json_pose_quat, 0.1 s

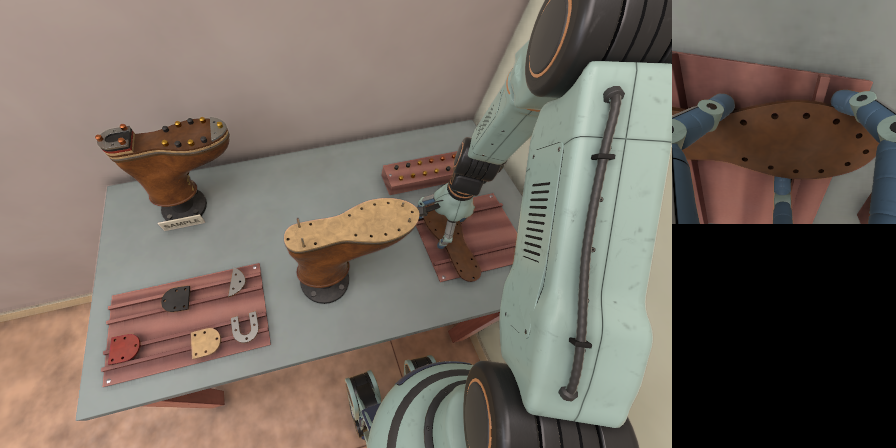R 381 -174 18, 0 0 -100, 93 -37 0, 100, tips 0 -56 147, 51 25 147, -53 29 146. Base. Head -14 60. Camera 38 194 747, 49 -12 -86, -24 -97 0
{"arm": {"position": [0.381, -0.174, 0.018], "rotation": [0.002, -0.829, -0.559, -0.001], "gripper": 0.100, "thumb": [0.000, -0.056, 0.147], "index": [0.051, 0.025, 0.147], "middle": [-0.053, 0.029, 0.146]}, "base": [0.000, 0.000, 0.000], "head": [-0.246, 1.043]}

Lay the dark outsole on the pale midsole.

{"arm": {"position": [0.381, -0.174, 0.021], "gripper": 0.085, "thumb": [0.000, -0.048, 0.147], "index": [0.030, 0.024, 0.146], "middle": [-0.031, 0.020, 0.145]}}
